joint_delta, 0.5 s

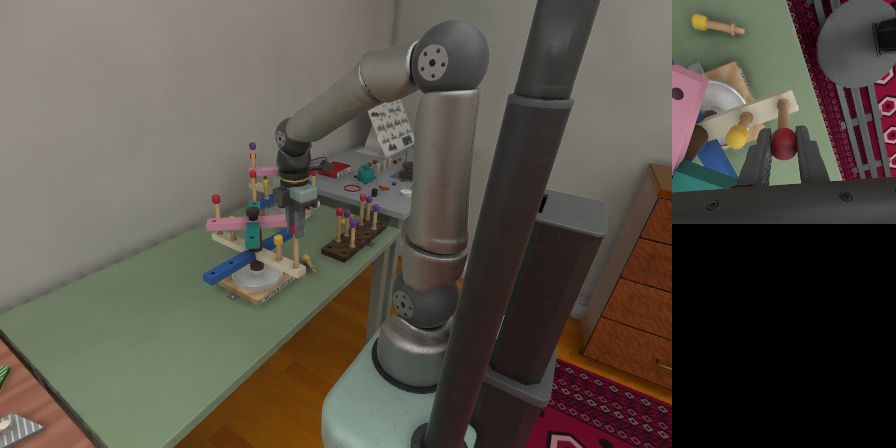R joints 22 -2 13 125 1 58 96, 383 -53 210, -1 1 -100, -96 26 1, 21. Torso joints 464. Base. Camera -98 526 618, 48 -75 -46, -83 -55 4

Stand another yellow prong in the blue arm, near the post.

R500494499493498512497519 B500500500
